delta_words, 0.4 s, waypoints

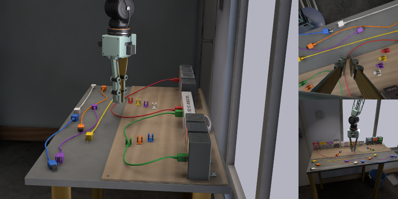R -105 447 1631, 0 100 -1, 48 1 88, 12. Base. Camera 1330, 1 27 96, 100 -3 0

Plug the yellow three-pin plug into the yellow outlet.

R left 11 up 1 away 58 tipaway 1 cw 26 open 1 B500500500
